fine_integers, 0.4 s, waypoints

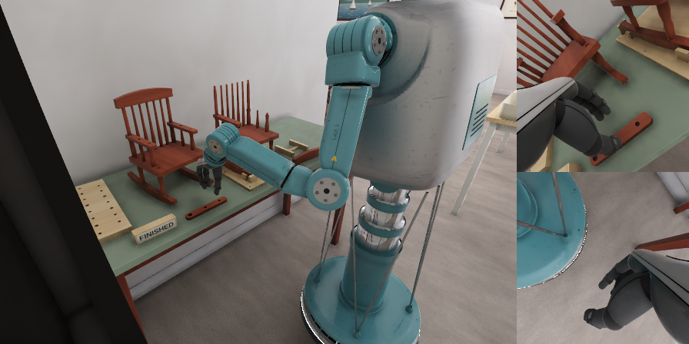R 36 -299 458, -66 -6 -75, 74 7 -67, 24, tips 15 19 124, 16 74 126, 6 43 74. L 379 421 796, -1 0 -100, -100 -1 1, 37, tips 15 -21 125, 24 -73 126, 7 -73 126. Base. Camera -255 811 1260, 64 -60 -49, -68 -73 0
3582,-29860,45770,-17261,-18857,7188,2438,1520,1941,12418,1555,7410,12568,630,4347,7445,37862,42080,79616,22291,-22032,-33,3716,1522,-2062,12482,2369,-7297,12574,695,-7259,12567,0,0,0

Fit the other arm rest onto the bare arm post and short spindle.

3565,-29881,45774,-17261,-18856,7193,2454,1505,1897,12497,1551,7427,12570,626,4350,7498,38059,42041,78075,22322,-22051,-93,3735,1531,-2036,12484,2367,-7305,12572,693,-7264,12563,7,8,0
